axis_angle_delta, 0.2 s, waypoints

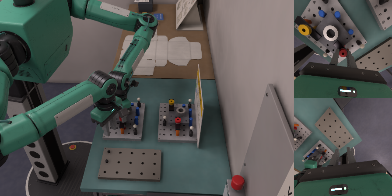R 463 -278 1105, 0 0 -100, -34 -94 0, 26. L 426 -66 951, 0 0 -100, 74 -67 0, 26. Camera 790 -939 1886, -20 72 -66, 97 24 -3

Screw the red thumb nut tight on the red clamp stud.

right position: 0.0 0.0 0.0
left position: 0.1 -0.1 -0.1; rotation: 0.00 0.00 -1.00 27.5; gripper: 0.0
